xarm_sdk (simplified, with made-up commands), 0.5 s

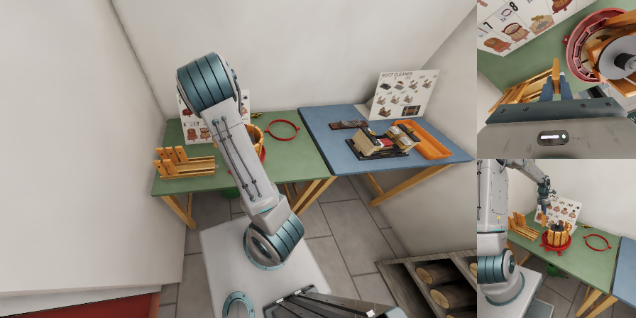R 606 50 220, 1 0 -100, -55 -84 0, 13. Base. Camera -6 127 762, 57 -19 -80, -32 -95 0
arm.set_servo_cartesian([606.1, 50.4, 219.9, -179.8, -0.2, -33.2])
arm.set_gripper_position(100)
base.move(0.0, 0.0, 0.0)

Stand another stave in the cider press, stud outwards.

arm.set_servo_cartesian([620.2, -33.4, 228.3, -179.9, 0.0, -77.4])
arm.set_gripper_position(0)
